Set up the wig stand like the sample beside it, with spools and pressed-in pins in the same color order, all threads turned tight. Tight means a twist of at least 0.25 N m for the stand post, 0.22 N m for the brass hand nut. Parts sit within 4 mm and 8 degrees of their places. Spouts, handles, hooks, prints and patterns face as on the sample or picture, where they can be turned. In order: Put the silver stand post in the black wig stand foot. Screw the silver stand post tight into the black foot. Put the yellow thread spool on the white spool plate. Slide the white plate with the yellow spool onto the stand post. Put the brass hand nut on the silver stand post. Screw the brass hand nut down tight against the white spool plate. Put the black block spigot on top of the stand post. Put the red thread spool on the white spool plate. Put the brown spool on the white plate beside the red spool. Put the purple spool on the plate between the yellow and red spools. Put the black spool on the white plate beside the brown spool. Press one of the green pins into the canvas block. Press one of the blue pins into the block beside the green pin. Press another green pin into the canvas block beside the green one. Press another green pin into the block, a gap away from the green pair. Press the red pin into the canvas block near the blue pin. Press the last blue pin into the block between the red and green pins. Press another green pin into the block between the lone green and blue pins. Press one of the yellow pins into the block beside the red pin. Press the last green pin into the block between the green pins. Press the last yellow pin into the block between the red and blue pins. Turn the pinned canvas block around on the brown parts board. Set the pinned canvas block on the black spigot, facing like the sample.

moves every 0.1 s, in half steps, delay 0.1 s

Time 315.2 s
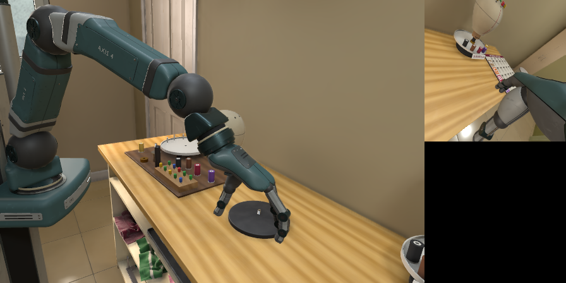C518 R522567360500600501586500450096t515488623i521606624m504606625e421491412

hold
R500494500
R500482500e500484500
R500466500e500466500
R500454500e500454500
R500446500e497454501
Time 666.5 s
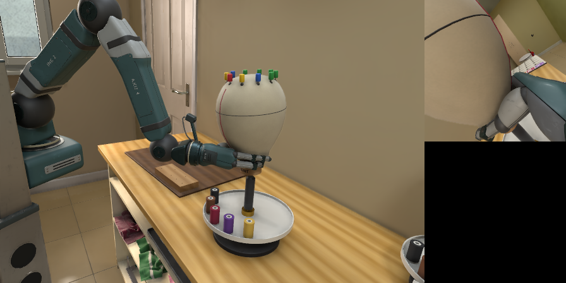C518 R533561425590511542543499410075t514494623i520596626m504573626e436479436

hold
R498496499
hold
hold
hold
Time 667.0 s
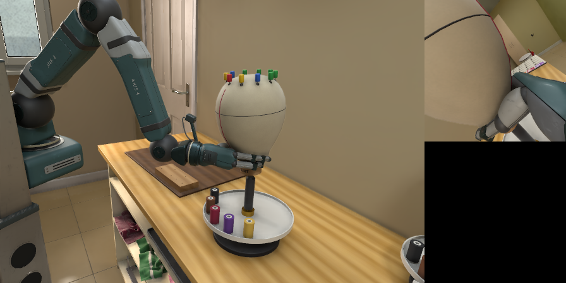C518 R533561425590510542543499410075t514494623i520596626m504573626e436479436

hold
hold
R496494501
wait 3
R500498500
R500500500501500504500
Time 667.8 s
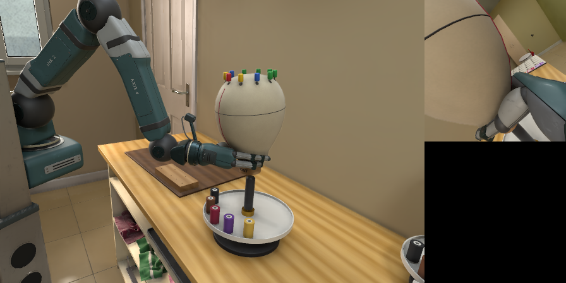C518 R533561425590510542543499410075t514494623i520596626m504573626e436479436

R502502501500500506500
R502502501498500508500t505525501i500486502m500488497
R501504503498500508500
R501504503498500506500
R502504501498500506500
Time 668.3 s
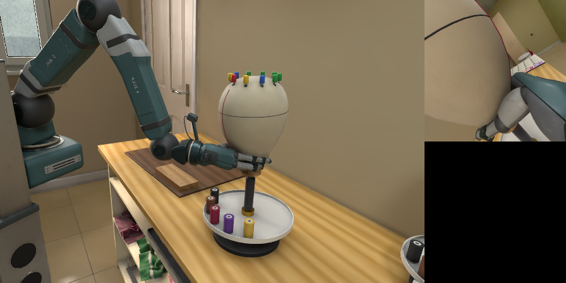C518 R533562425589514543543501410075t514494623i520597626m503573626e436479436

R500506500498500506500
R500506500
R500508500499500504500
R500508500
R498508499
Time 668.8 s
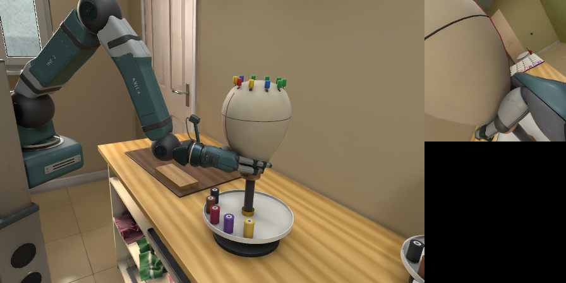C518 R534565425589518543543501410075t515494623i520597626m503573626e436479436

R497508501
R497510501t502525502i501485503m501489498
R497510501
R498508499
hold
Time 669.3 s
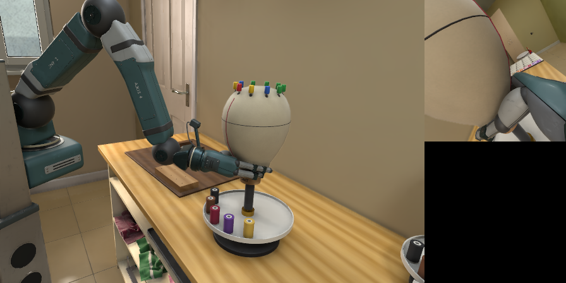C518 R534569425588518543543501410078t513493623i520599626m503573626e438482436

hold
hold
R496508501t506526502
R497518501
R497528501
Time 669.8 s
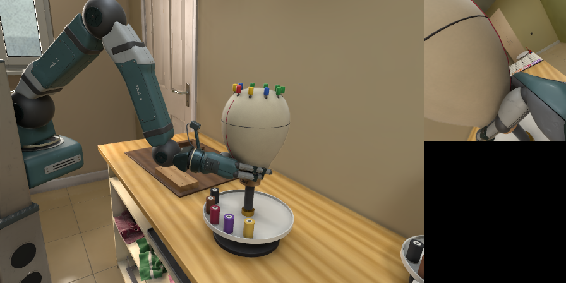C518 R534570425589518543543501410078t512493623i521600626m504573627e439483436

R498528499
R496530499
R498528499
R497524501
R497520501
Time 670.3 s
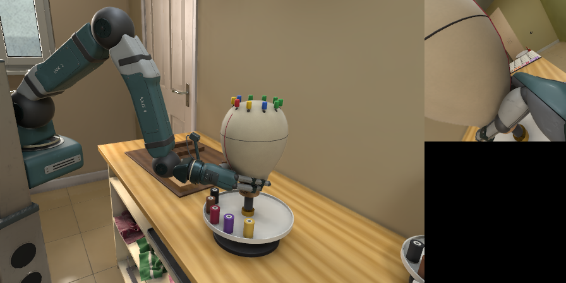C518 R534578425589518543543501410078t513493623i521600626m504573627e444489435

hold
hold
hold
R497504501500500500500t503519502i500487502m500492498
R497506501t501506501i500496501m500497499
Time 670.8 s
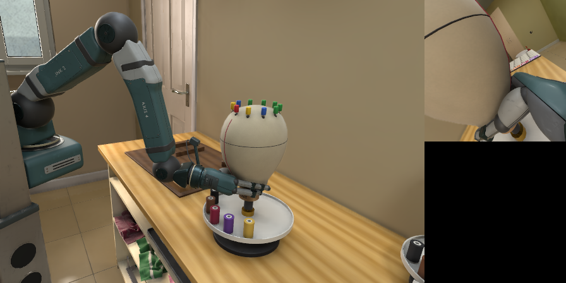C518 R534581425589518543543501410078t515493623i521599626m504572627e446491434

Rt500499500i500502500m500501500
R498506499t499496500i500504499m500503500
R498508499t499495500i500503499m500505500
R496508499t499490496i500514491m500522499
R494506498t499485491i500523484m500534497
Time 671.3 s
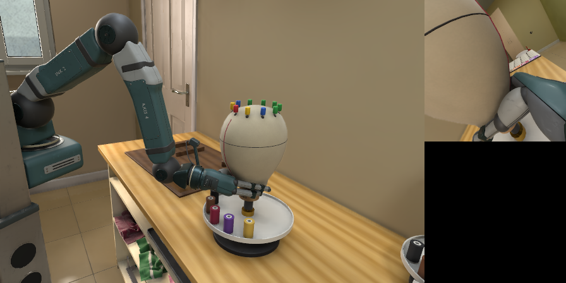C518 R534581425589518543543501410089t516486622i521604625m504576627e446491434

R491502495t497487491i500520485m500528496
R485500493500502500500t502497498i500506496m500520495
R481500492t499506503i500495505
R474500490500504500500t498508504i500489508
R467498486500504500500t498505503i500490507
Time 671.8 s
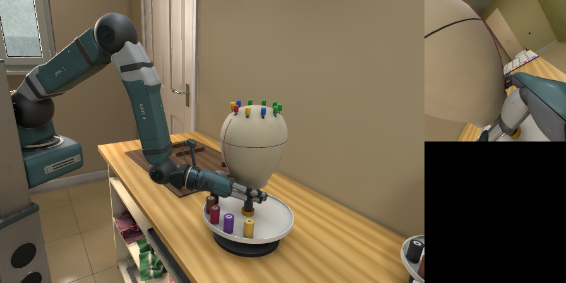C518 R531582424589518542542501409096t515476616i521623613m504612622e446491434

R460496481502506501500t501502501
R457492478500506500500
R453488477500506500500t503500500
R454486480500506500500t501500500
R471490487
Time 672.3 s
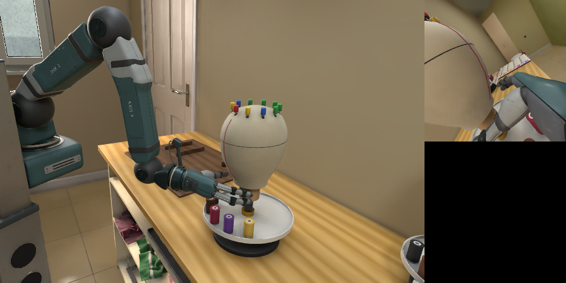C518 R521580419591518537538501407096t515481619i521613620m504613621e443488431

hold
R500500500500500500500
hold
R498498499
R487488496500502500500
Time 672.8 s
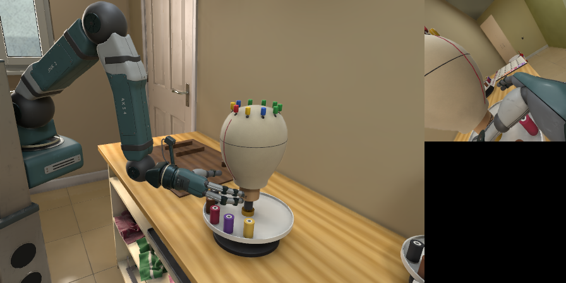C518 R517579417592518536536501407096t515481619i521613620m504613621e441486430

R474476490501504504500
R461466490505504512500
R453466496506504521500
R453468502508502528500
R456472505510502530500
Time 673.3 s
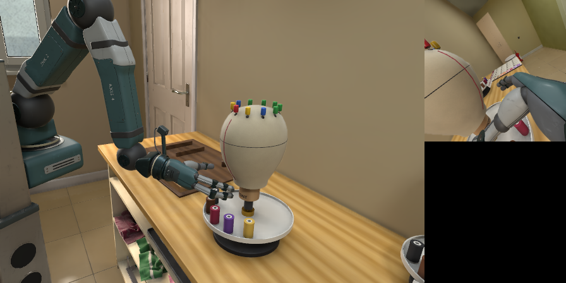C518 R510573415591524534533507406096t515481619i521613620m504613621e432476431

R462476507510502530500
R466480508510500530500
R472484508508500528500
R475488505507500523500
R482490503505500516500
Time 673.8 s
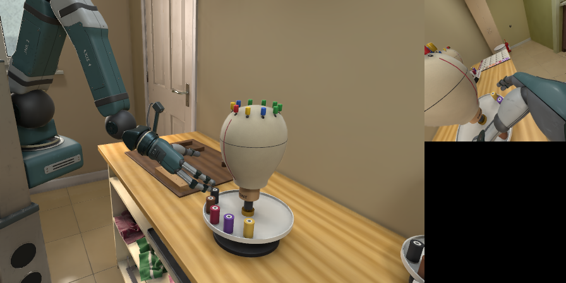C518 R500568417583544536528522407096t515481619i521613620m504613621e411463438

R489492503503500511500
hold
R497498501
hold
hold
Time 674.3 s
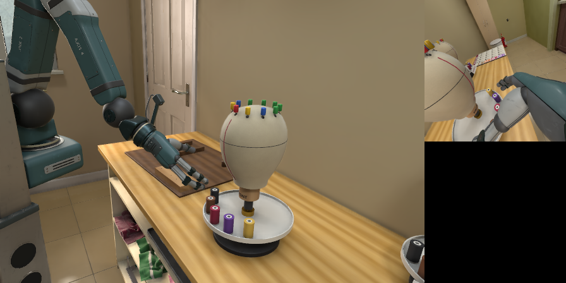C518 R497567418578550537526527407096t515481619i521613620m504613621e404460440

hold
hold
hold
R503500499
hold
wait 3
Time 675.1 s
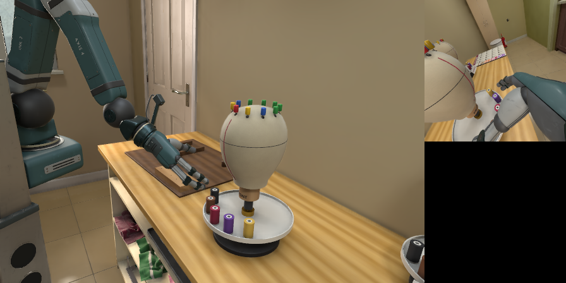C518 R497567418578550537526527407096t515481619i521613620m504613621e404460440

hold
hold
hold
hold
hold
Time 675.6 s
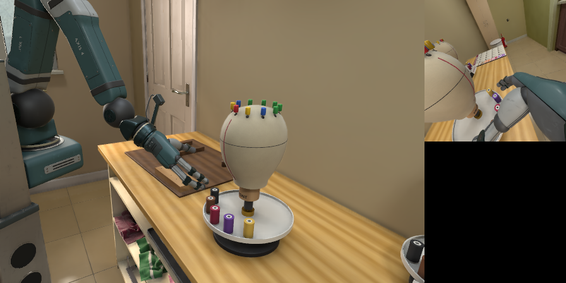C518 R497567418578550537526527407096t515481619i521613620m504613621e404460440

done
